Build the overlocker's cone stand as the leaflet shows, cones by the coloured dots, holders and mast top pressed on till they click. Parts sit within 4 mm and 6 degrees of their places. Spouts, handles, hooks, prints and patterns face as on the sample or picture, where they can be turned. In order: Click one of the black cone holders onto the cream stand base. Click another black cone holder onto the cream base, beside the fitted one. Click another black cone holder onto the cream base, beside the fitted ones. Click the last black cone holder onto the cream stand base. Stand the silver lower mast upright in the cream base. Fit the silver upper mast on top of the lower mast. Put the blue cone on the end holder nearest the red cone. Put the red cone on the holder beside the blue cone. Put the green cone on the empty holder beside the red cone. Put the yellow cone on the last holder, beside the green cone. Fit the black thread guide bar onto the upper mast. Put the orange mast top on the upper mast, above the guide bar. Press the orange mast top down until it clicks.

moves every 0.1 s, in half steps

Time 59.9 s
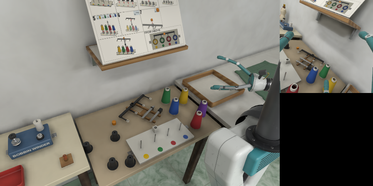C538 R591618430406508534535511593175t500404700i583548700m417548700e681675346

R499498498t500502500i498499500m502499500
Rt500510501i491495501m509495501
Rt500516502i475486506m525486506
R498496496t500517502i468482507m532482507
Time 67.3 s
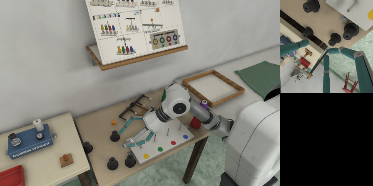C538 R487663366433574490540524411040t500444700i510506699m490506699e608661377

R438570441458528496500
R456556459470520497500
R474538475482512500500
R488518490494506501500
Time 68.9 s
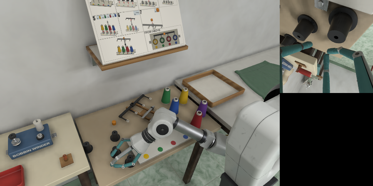C538 R474686355433572483524500403030t500454700i508504699m492504699e607665363

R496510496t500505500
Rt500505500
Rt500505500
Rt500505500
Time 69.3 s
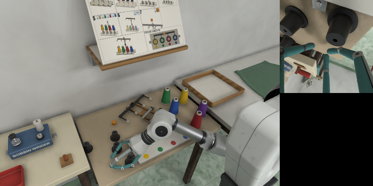C538 R473687355432572483524500403025t500461700i508504699m492504699e607665362

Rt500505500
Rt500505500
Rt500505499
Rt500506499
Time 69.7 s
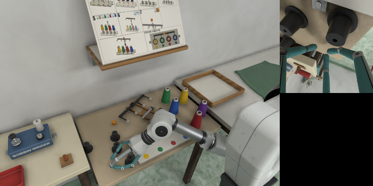C538 R473687355432572483524500403021t500467700i508504699m492504699e607665362

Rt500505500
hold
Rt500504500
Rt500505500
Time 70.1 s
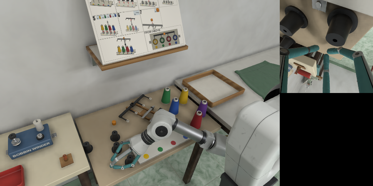C538 R473687355432572483524500403017t500472699i508504699m492504699e607665362

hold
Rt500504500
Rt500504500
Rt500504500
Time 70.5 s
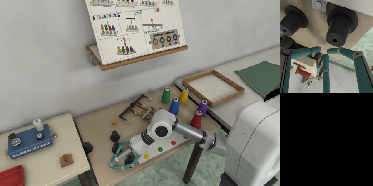C538 R473687355432572483524500403013t500479699i508504699m492504699e607665362

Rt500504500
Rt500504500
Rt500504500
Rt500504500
